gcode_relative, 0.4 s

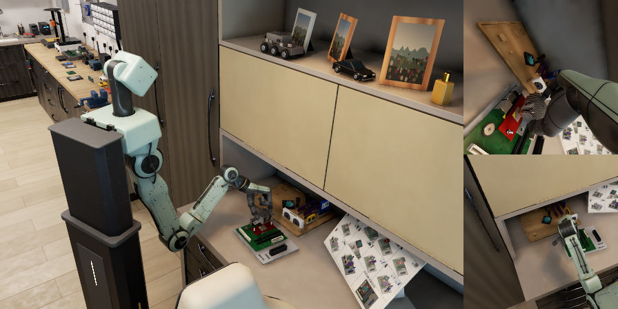R 540 -237 103, -13 -44 -89, 93 -36 4, 34, tips 20 18 149, 19 89 150, 8 54 76, -13 51 67. Base. Camera -702 -895 1148, 73 49 -47, 56 -83 1

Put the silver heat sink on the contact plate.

G91 G1 X-7.7 Y-0.7 Z-16.4 A-1.5 B2.3 C-4.1 S19.0
